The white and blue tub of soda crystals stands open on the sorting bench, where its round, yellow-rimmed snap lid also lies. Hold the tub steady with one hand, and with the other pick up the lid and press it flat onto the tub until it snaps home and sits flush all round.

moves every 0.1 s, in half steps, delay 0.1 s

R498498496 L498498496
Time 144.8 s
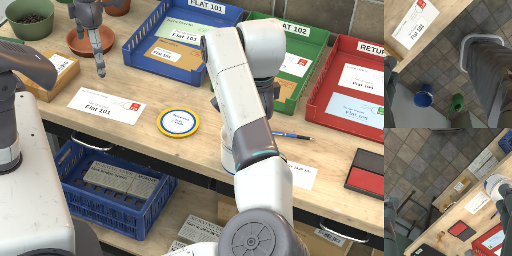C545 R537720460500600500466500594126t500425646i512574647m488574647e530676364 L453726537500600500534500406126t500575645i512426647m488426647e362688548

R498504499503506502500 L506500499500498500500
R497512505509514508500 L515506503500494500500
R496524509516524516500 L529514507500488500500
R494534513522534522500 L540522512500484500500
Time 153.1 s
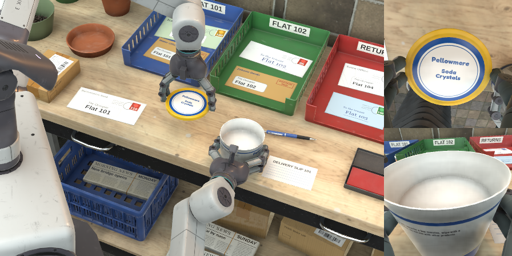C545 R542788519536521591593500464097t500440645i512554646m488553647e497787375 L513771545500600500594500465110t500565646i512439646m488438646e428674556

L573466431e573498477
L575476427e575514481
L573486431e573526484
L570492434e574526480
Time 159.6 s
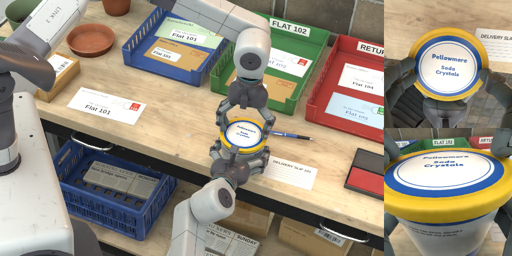C545 R542788519536521591593500464096t500441646i512555646m488555646e497787375 L542770518499600500594501465083t500550645i512450646m488450646e458680545

R494496501t500503501i500496501m500497501 L491518503t500510500i500492502m500492502
R493494500t500499500i500501500m500500501 L488498504t500516500i500484501m500485501e491506511
Rt500498500m500501500 L486476503t500523498i500478500m500474499
R493494496t500498500i500501500m500501500 L484452502t500521498i500475497m500478498
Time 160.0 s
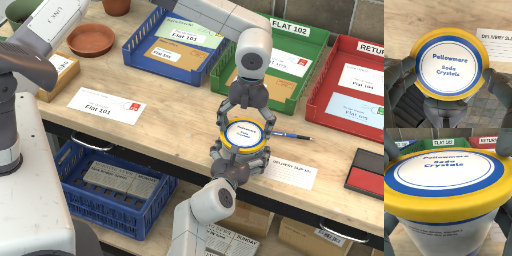C545 R542788519536521591593500464099t500440646i512557646m488556647e497787374 L541770519498600501594502465103t500562646i512442648m488442648e456680546

R489488483t500497500i500502500m500502500 L483432496t500511499i500486498
R485484468t500495500i500506500m500506500 L477436494t500502502i500495500m500496500
R478478447t500492500i500511500m500512500 L473442494t500499502i500502501
R475474430t500490501i500516500m500515500e508502433 L468446498t500498501m500502501
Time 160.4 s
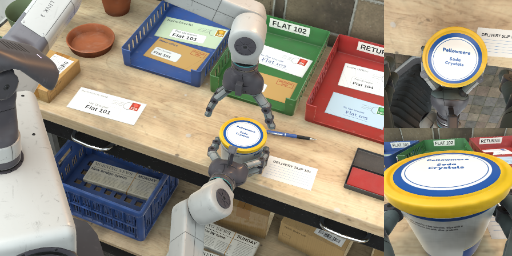C545 R540786515536521591593500464108t500436646i512562646m488561647e497788368 L537758519500600500594500465126t500576645i512424646m488424646e449674547

R472470423i500511500m500510500e508500426 L461452498t500499500
R472468423t500496500m500505500e504498426 L456458497m500501500
R471470428t500497499i500499501e501496431 L456466497
R476474436e499494440 L461474498
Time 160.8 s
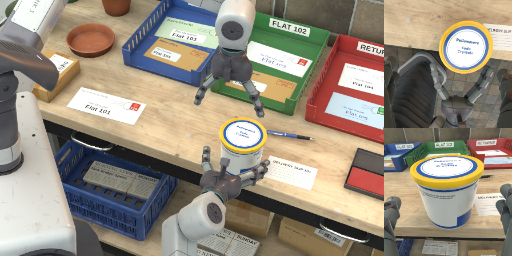C545 R534780500536521591593500464126t500427646i512575646m488574647e497788353 L529749519500600500594500465126t500575646i512426647m488426647e441671549

R481480449e498494453 L469482499
R486484464e498494467 L478488500
R492490480e499496483 L488494499
hold
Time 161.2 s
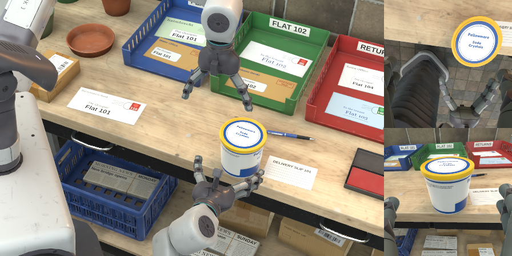C545 R530776490536521591593500464126t500425645i512574647m488574647e497786346 L524746519500600500594500465126t500575645i512426647m488426647e436670551

hold
hold
hold
hold
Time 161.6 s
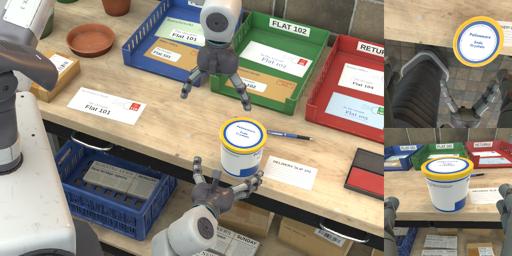C545 R530776490536521591593500464126t500425645i512574647m488574647e497787346 L524746519500600500594500465126t500575645i512426647m488426647e437670551

hold
hold
hold
hold
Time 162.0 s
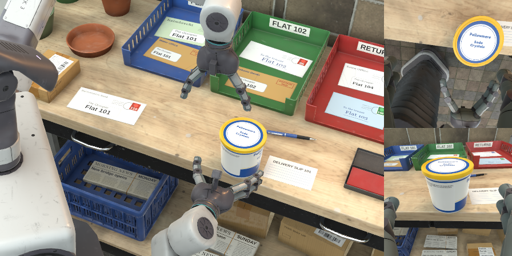C545 R530776490536521591593500464126t500425645i512574647m488574647e497787346 L524746519500600500594500465126t500575645i512426647m488426647e437670551

hold
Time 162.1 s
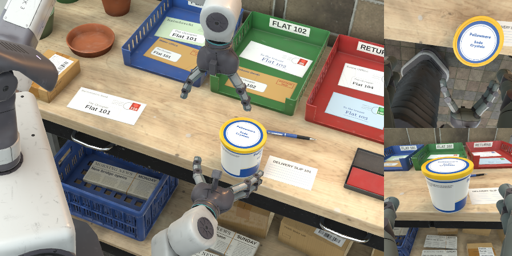C545 R530776490536521591593500464126t500425645i512574647m488574647e497787346 L524746519500600500594500465126t500575645i512426647m488426647e437670551

hold
hold
hold
hold
hold
hold
hold
hold
hold
hold
hold
hold
hold
hold
hold
hold
hold
hold
hold
hold
hold
hold
hold
hold
hold
hold
hold
hold
hold
hold
L497496498
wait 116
done
